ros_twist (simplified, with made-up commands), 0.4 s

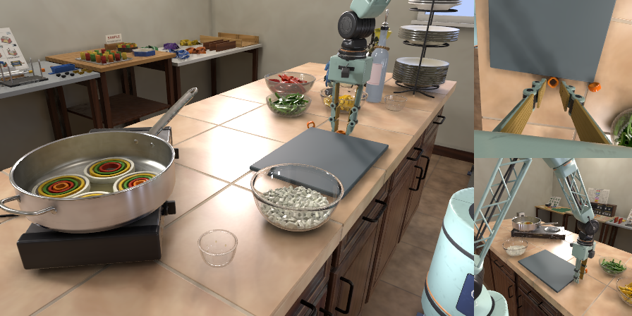R -214 -531 33, 0 0 -100, 2 -100 0, 39. Base. Camera 1004 -106 493, -73 -53 -43, -59 81 0

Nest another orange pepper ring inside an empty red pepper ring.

twist: {linear: {x: 0.000, y: 0.000, z: 0.000}, angular: {x: 0.00, y: 0.00, z: 0.00}}
gripper: {position: 0.023}
cmd_vel: {linear: {x: 0.000, y: 0.000}, angular: {z: 0.000}}
